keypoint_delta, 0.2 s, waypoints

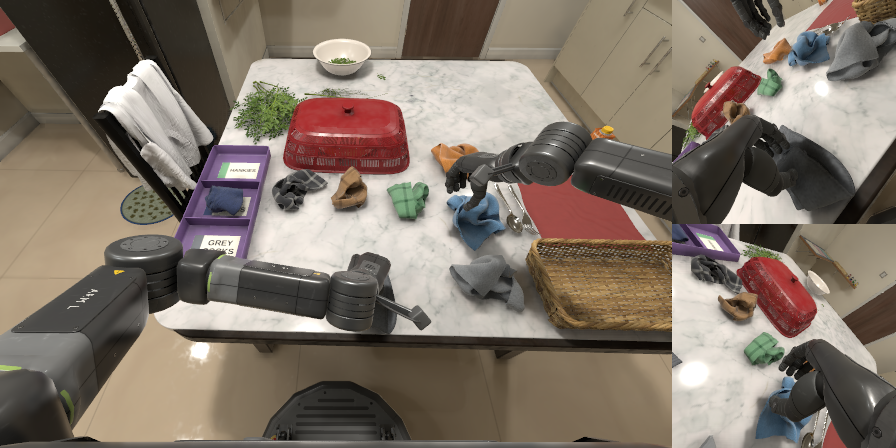R 271 483 435, 0 100 0, -34 0 94, 40, tips 15 20 124, 21 74 125, 4 74 125, -12 75 122, -28 77 109. L 81 597 271, 3 100 6, -37 7 -93, 32, tips 15 -24 124, 21 -70 125, 4 -71 125, -13 -71 121, -28 -73 109. Base. Head 0 52. Camera 643, 0 80 60, 100 0 0

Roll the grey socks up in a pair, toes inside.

R500500500502500496499500504t500500500i500500500m500500500r500500500l500499500 L499500500498500496501500504t500500500i500499501m500500500r500500500l500499500 B500500500 E499499
